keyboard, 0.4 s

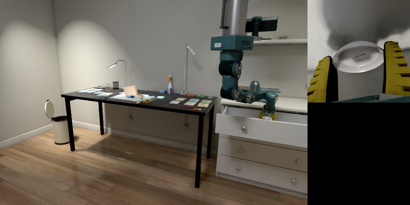R 938 522 1522, 21 88 42, -90 1 43, 76. Base. Camera 1219, 0 24 97, 100 0 0

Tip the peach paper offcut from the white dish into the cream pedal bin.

> a26 r64 s47 x10
